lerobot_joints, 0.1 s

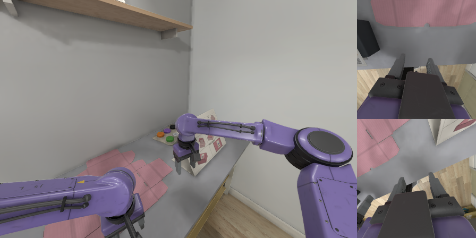R joints 128 40 64 99 -29 -105 73, 494 -169 976, 0 0 -100, 21 -98 0, 63. L joints 141 28 59 125 -34 -78 116, 358 61 928, 7 2 -100, 26 -96 0, 59. Torso joints 639. Base. Camera 139 -29 1388, 87 -26 -43, -29 -96 0
{"right_j1.pos": 128.4, "right_j2.pos": 39.9, "right_j3.pos": 63.6, "right_j4.pos": 99.1, "right_j5.pos": -28.8, "right_j6.pos": -104.8, "right_j7.pos": 72.6, "right_grip.pos": 67, "left_j1.pos": 141.4, "left_j2.pos": 27.7, "left_j3.pos": 59.4, "left_j4.pos": 125.4, "left_j5.pos": -34.4, "left_j6.pos": -78.4, "left_j7.pos": 116.2, "left_grip.pos": 62, "t1.pos": 638.9, "forward.pos": 0.0, "left.pos": 0.0, "turn_left.pos": 0.0}

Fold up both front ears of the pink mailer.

{"right_j1.pos": 121.4, "right_j2.pos": 36.4, "right_j3.pos": 64.9, "right_j4.pos": 95.3, "right_j5.pos": -34.7, "right_j6.pos": -99.8, "right_j7.pos": 66.7, "right_grip.pos": 56, "left_j1.pos": 139.4, "left_j2.pos": 34.6, "left_j3.pos": 51.9, "left_j4.pos": 131.0, "left_j5.pos": -43.4, "left_j6.pos": -73.5, "left_j7.pos": 117.3, "left_grip.pos": 42, "t1.pos": 640.2, "forward.pos": 0.0, "left.pos": 0.0, "turn_left.pos": 0.0}
